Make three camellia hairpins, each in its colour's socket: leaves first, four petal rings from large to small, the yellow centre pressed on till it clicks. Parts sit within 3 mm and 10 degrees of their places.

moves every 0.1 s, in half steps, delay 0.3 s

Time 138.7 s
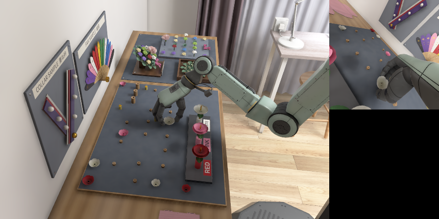C539 R513695467498600499403498476041t520525648i531585650m508585649r487548575e612664434

R503468500500504500500t500507499r500501497
R510442500500508500500
R522420498500512500500
R540414497500516500500r499502499
R558420496499518498500
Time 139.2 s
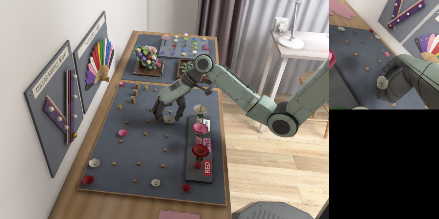C539 R514692467498600500403498477041t520525648i531585650m508585649r487549570e611663435

R569432495499516498500
R576442494499516498500
R574456494499514498500
R562470495499512498500
R546482497500508497500
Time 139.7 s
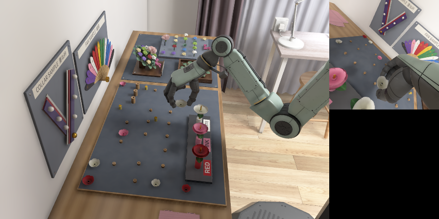C539 R526671466497600500400497491041t519525648i531585650m508585649r486551568e615664434

R529490498500504497500
R514496499
hold
R500500500499500498500
hold
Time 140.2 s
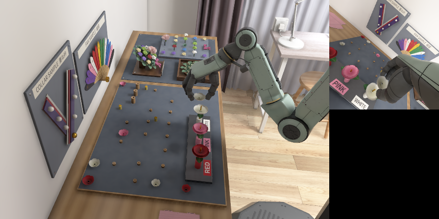C539 R541662465497600500400497501041t519525648i531585650m508585649r486551568e621666431

hold
hold
R508510497
R515520493
R514528495
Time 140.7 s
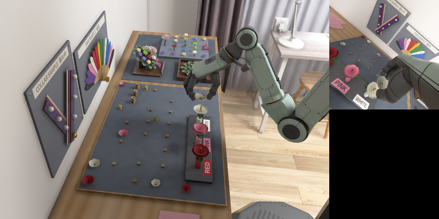C539 R542662465498600500400498501041t519525648i531585650m508585649r486551568e621666431

R506532498
R498526501
R497516502
R497510502
R497510502
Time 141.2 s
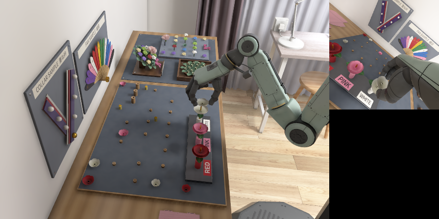C539 R544669464498600500400498501041t519525648i531585650m508585649r486551568e626667427

R500516500
R502522499
R502514499
R502504499
hold
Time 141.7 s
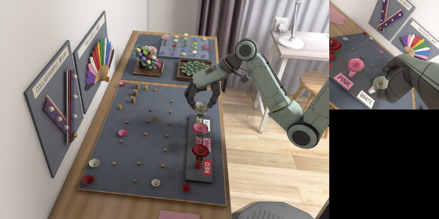C539 R543673464498600500400498501041t519525648i531585650m508585649r486551568e628668426

hold
Rt499506499i499497500m501498500
Rt500502500i500499500m500499500
Rt500499500i500501500m499500500
Rm499500500
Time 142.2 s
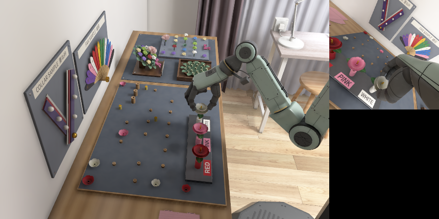C539 R544674464498600500400498501041t519525648i531585650m508585649r486551568e629668424

Rt500499500i500501500m500501500
Ri500501500m500502500
Rt500498500i500502500
hold
R499496498t501500500i500502500m500502500r500499503
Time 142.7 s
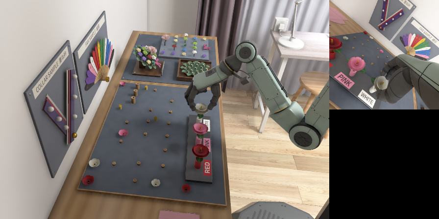C539 R544674464498600500400498501044t519523649i531586650m507586650r486551568e629668424

R495480496m501502500r501498507
R488466491r501497508
R462468474r500499506
R436482453r500499504
R422498442r500500503
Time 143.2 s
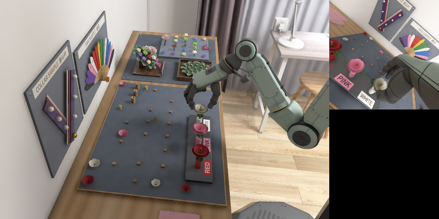C539 R543672464498600500400498501047t519522649i531589650m508589650r486550572e628668425

R419510441
R420518443
R422520442
R420520443500498503500
R420522443
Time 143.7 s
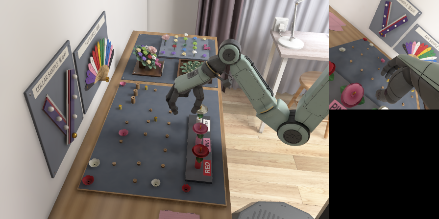C539 R524669450498600500400498501047t520523649i531589650m508589650r487549579e618666427

R420522443
R422522442
R420522443
R420520443
R420520443
